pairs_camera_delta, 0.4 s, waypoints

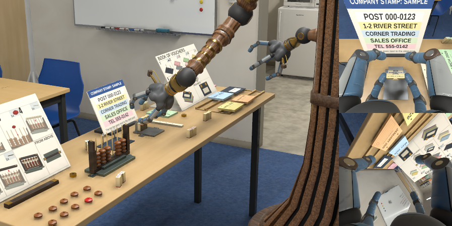R 465 -253 2767, -65 43 63, -52 -85 5, 149, tips 0 -84 178, 84 0 179, 0 84 179, -84 0 179. L -122 -10 2357, -67 48 56, -3 -77 63, 79, tips 0 49 178, 48 0 178, 1 -50 179, -50 1 178. Base. Camera 772, -1 -96 -29

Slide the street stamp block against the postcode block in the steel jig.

R: position x=+0 y=+0 z=-1 grip=+1 thumb thumb_x=+0 thumb_y=+0 thumb_z=+0 index index_x=+0 index_y=+0 index_z=+0 middle middle_x=+0 middle_y=+0 middle_z=+0 ring ring_x=+0 ring_y=+0 ring_z=+0 | L: position x=+0 y=+18 z=+6 grip=-2 thumb thumb_x=+0 thumb_y=+1 thumb_z=+0 index index_x=+0 index_y=+0 index_z=+0 middle middle_x=-1 middle_y=+2 middle_z=+0 ring ring_x=+2 ring_y=-2 ring_z=+0 | base forward=+0 left=+1 turn_left=+0.0
